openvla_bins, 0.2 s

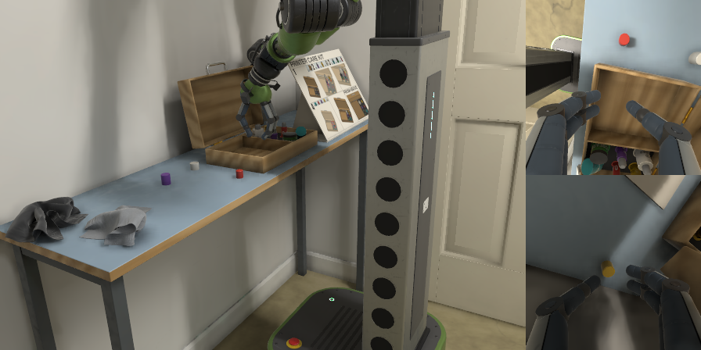R -31 -219 1798, -9 99 13, 2 14 -99, 35, tips 0 -27 145, 12 26 146, -12 26 147. L -15 -120 1371, 4 94 33, -89 -11 44, 35, tips 0 27 145, 12 -26 146, -12 -26 146. Base. Camera 443, -4 -94 -33

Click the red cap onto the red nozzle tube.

128 128 128 128 128 128 71 128 128 128 128 128 128 128 128 128 111 142 107 127 108 121 72 128 128 128 128 128 128 128 128 128 128 128 128
